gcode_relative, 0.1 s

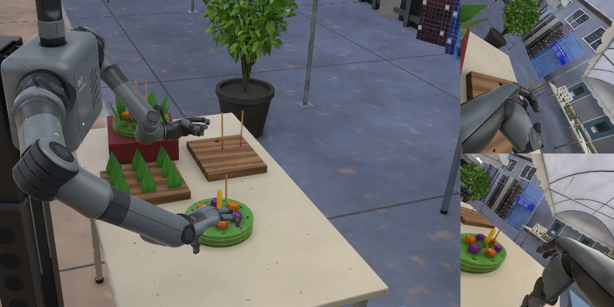R 470 -165 173, 29 41 -87, 66 57 49, 96, tips 17 -13 122, 29 106 123, 6 107 125, -18 107 121. L 410 445 190, 99 -16 2, -16 -96 22, 8, tips 17 -29 108, 25 -64 109, 6 -44 75, -13 -40 67. Base. Camera 547 -1357 1038, -3 88 -47, 100 5 3

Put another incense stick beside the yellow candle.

T2 G91 G1 X-0.2 Y25.8 Z-8.1 A-0.1 B0.1 C1.6 S8.2
